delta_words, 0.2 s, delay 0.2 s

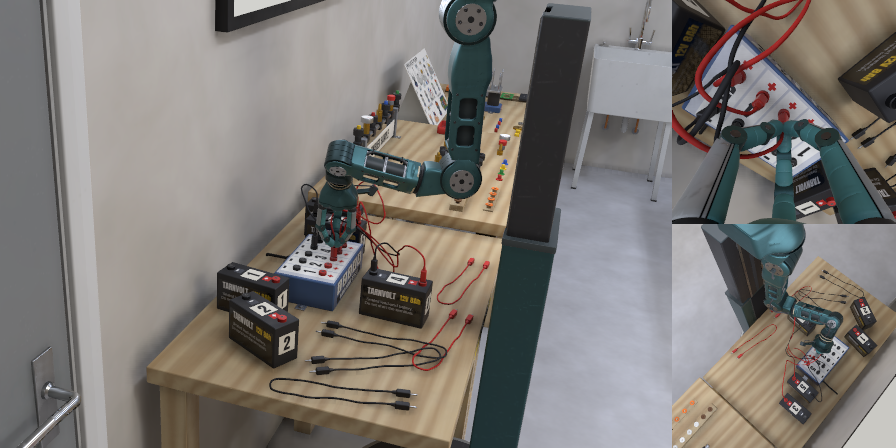R 47 765 1696, -1 100 0, -6 0 -100, 0, tips 0 -10 152, 6 4 153, -7 4 152. Base. Camera 888, 3 39 92, 100 -6 0

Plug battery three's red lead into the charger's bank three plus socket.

R up 19 tipaway 0 open 28t500488501i513507500m488507500 B500500500
